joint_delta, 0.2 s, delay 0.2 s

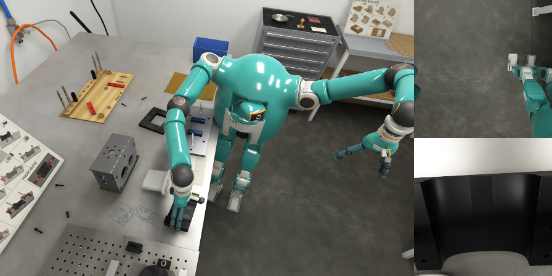R joints 95 25 -79 40 -86 85 -152, 618 -100 927, 0 0 -100, 100 10 0, 126, tips 0 -82 141, 12 82 141, -12 82 141. L joints 4 129 17 94 -51 95 -75, 352 435 1192, 0 1 -100, 0 -100 -1, 126, tips 0 75 145, 12 -74 147, -12 -74 147. Torso joints 481. Base. Camera 979 72 1804, -64 -18 -75, -36 93 8

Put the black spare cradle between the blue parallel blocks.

R539511510497513542502500t500524508i500484506m500481507 B500500500
